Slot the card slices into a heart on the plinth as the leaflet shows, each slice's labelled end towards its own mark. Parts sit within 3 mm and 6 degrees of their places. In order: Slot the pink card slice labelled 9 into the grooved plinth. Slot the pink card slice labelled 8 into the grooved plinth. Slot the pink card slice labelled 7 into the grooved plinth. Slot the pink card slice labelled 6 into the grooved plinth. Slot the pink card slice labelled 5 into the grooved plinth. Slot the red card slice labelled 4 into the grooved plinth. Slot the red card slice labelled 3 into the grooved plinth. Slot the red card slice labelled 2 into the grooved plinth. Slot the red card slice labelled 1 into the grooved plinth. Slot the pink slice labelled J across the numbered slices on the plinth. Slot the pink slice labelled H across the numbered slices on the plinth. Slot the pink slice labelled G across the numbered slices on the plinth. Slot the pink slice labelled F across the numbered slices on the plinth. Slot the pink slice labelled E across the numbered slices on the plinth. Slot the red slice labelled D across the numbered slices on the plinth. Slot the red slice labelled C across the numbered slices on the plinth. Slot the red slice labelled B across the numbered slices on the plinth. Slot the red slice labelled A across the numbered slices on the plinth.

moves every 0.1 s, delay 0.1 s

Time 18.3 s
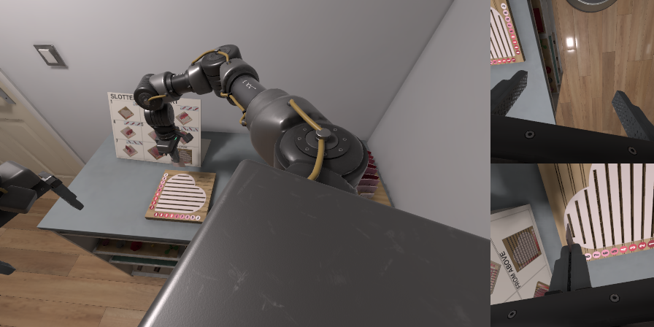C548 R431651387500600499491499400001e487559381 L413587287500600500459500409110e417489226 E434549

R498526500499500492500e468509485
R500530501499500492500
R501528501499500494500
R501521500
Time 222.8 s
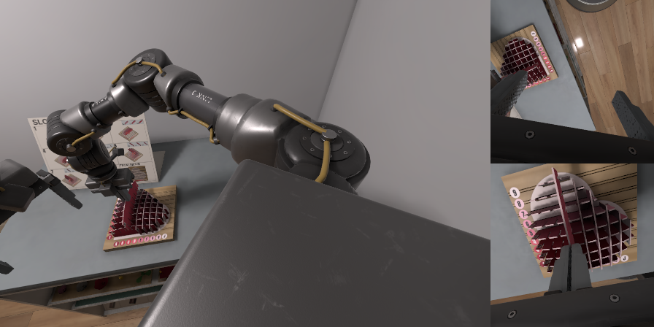C548 R399649342500600500599500517002e452554358 L413586287500600500459500409110e417489226 E434549

R501506500
R500506500
R500506500
R500506499
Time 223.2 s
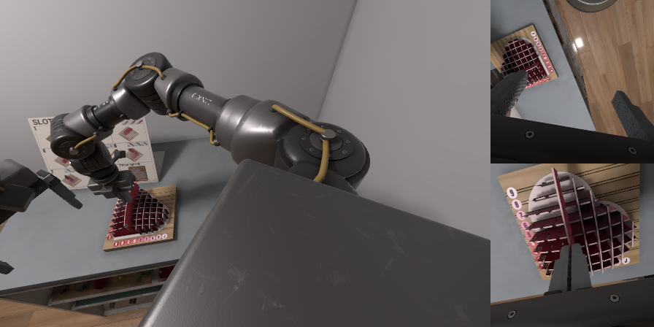C548 R400652342500600500599500517002e452556357 L413586287500600500459500409110e417489226 E434549

R500506499
R500506500
R500506500
R500506500
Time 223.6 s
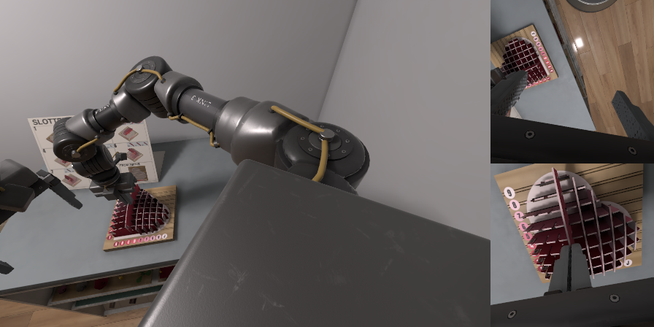C548 R400654342500600500599500517002e452557357 L413586287500600500459500409110e417489226 E434549

R500506500
R500506500
R500506500
R500506500
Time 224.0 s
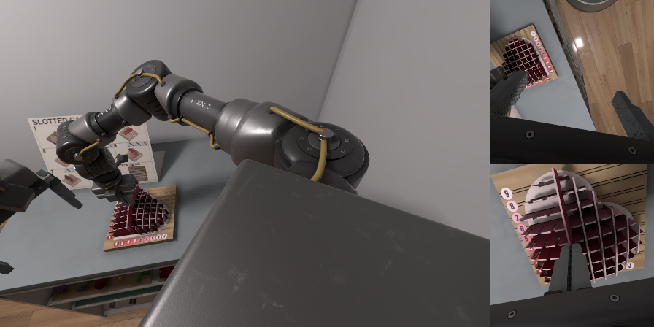C548 R399657342500600500599500517002e451559356 L413586287500600500459500409110e417489226 E434549

R500507500
R500506499500499500510
R500503499500500500507
R500500500500500500500
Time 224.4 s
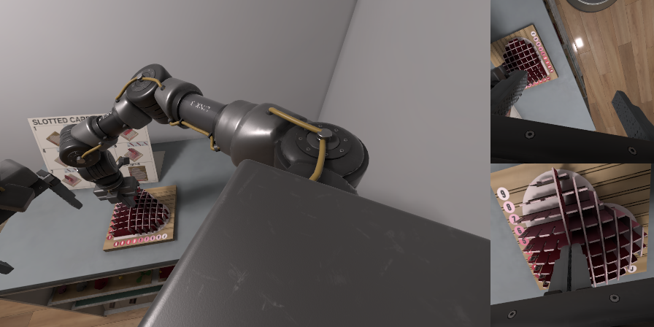C548 R400659342500600500598500517002e451561356 L413586287500600500459500409110e417489226 E434549

hold
hold
hold
R501488500500499500500
R505477503500498500500
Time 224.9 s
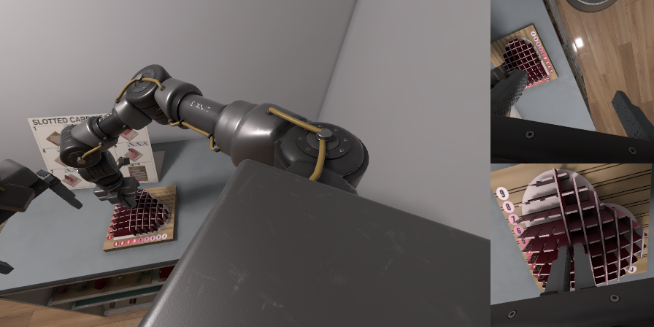C548 R399659342500600500598500517007e451561356 L413586287500600500459500409110e417489226 E434549

R519469512500495500500
R537471523500492500517
R551479532500489500500
R560489538499487500500e554485541 Le500500501
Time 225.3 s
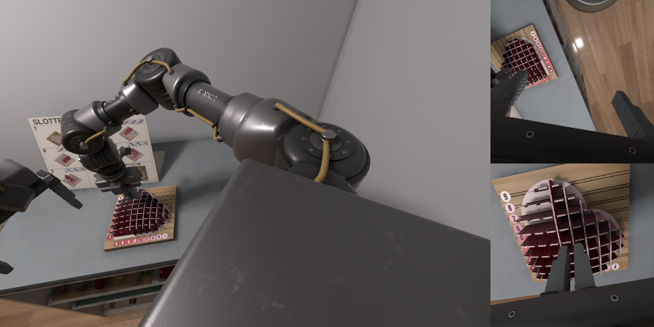C548 R406649346500600501597500523007e459554364 L413586287500600500459500409110e417490226 E434549

R562497539499486499500e557489538
R563500540500484499500e560493533
R562500538500483499500e561496528
R563500538500482499500e563494524
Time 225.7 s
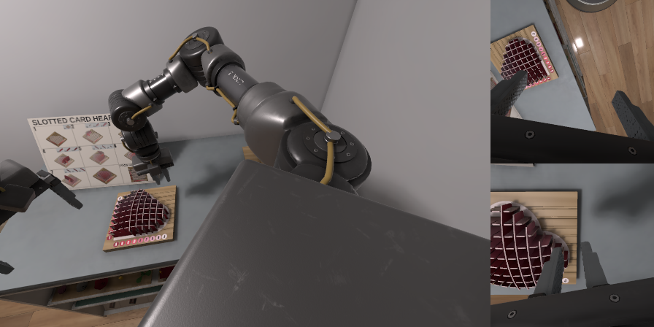C549 R430647361500600500591500541024e480549378 L413586287500600500458500409110e416490226 E434549

R564499539500481500500
R563500539500480500500
R563500540499480500500
R562500540500479499500
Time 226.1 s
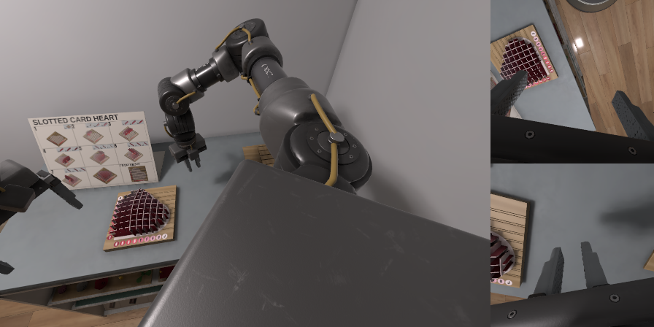C548 R454647376499600501578500563024e506548387 L413586287500600500459500409110e416490226 E434549

R563500539500479499500
R563499538500478499500
R563499539500479500500
R562500539500479500500
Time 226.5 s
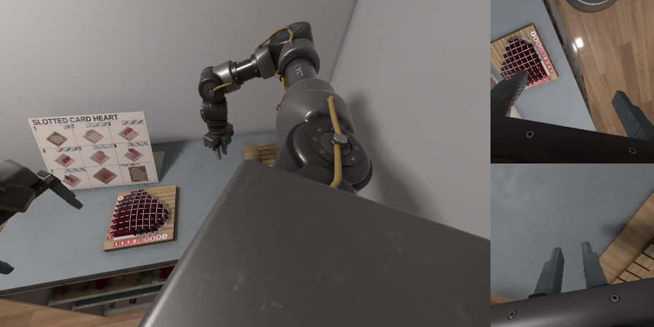C548 R479647392500600500556500583024e533549387 L413586287500600500459500409110e416490226 E434549

R563500539500479500500
R563500539500479500500
R562500539501480500500
R562500539501480499500
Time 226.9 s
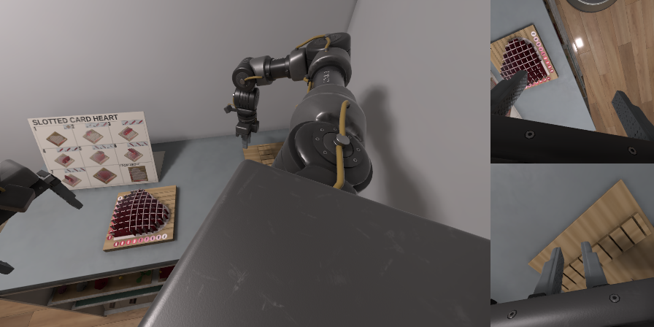C548 R504647407499600499531501595024e553553383 L413586287500600500459500409110e416490226 E434549

R561499539501481499500
R561499539500483499500
R561500540500484500500
R561500539500485500500
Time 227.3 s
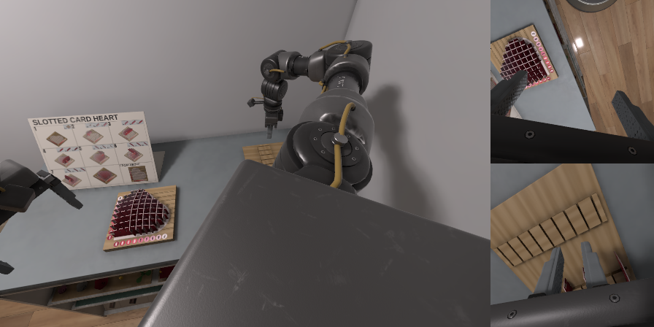C548 R528647423500600500506500600024e563555379 L413586287500600500459500409110e416490226 E434549

R559500538501486500500
R555499536501489499500
R544499530501492499500
R531499523501494499500
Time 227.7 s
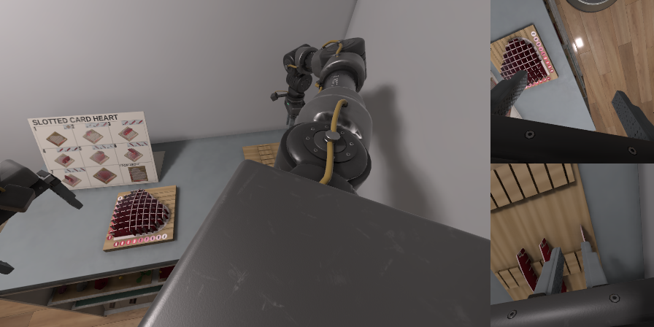C548 R552647437499600499488501599024e558555381 L413586287500600500459500409110e416490226 E434549

R516500513
hold
hold
hold
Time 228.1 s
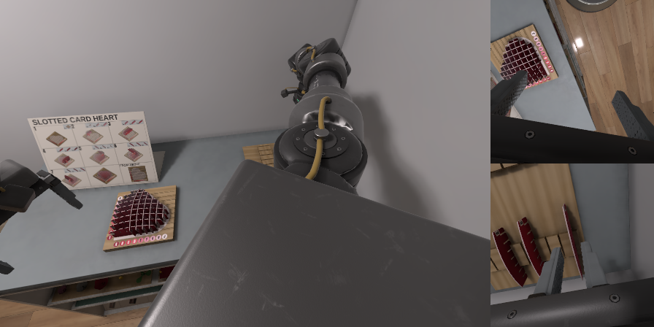C549 R561647443500600500483500599024e550557383 L413586287500600500459500409110e417490226 E434549

hold
R508504500
R518509501
R524516501
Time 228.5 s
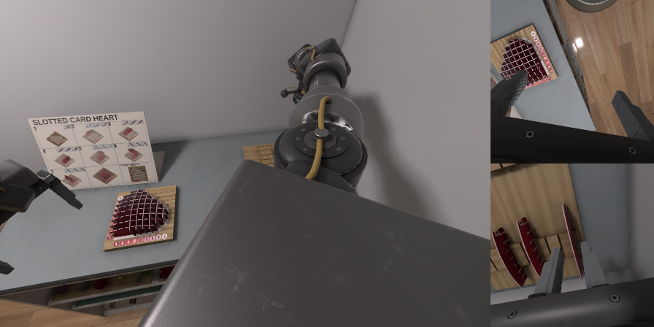C548 R561647444500600500483500599024e550557384 L413586287500600500459500409110e416490226 E434549

R523521501
R516526500
R510529500
R503530500
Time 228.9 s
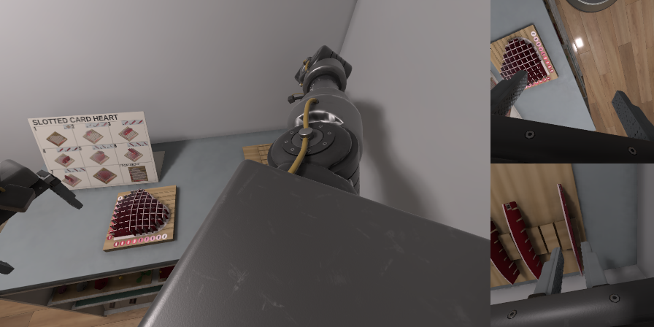C548 R570655444500600499483501599024e551561383 L413586287500600500459500409110e416490226 E434549

R500526499
R499516499
R500506500
hold
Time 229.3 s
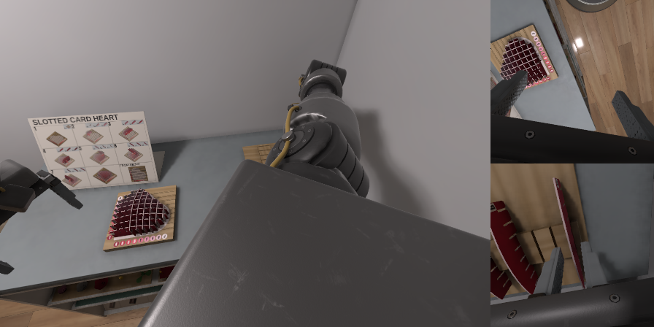C549 R571665443500600499483501599024e551568382 L413586287500600500458500409110e416490226 E434549

R500499500501499500476
hold
R500500500500500500500
hold
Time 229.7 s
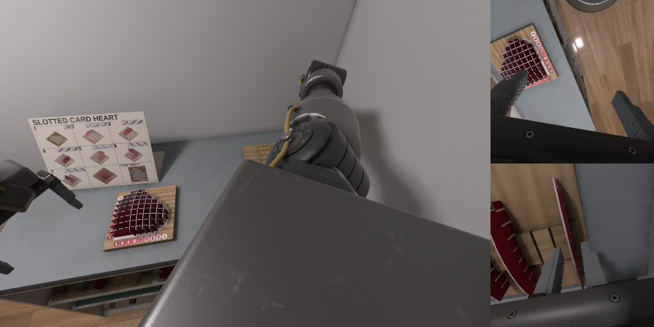C548 R571665444500600500482500598020e551567382 L413586287500600500459500409110e416490226 E434549

hold
hold
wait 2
R500497500
R500495500
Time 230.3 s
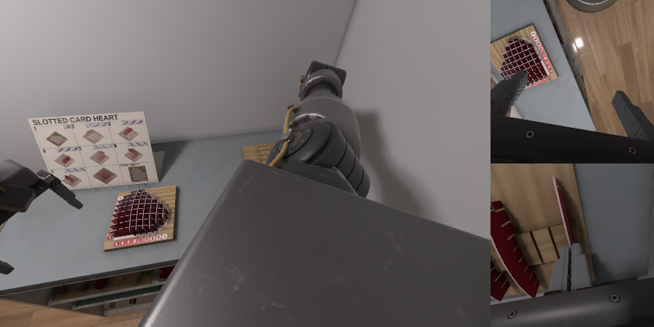C548 R571665444500600500483500599002e551568382 L413586287500600500459500409110e416490226 E434549

R500492500
R500491500
R499489500
R498487499
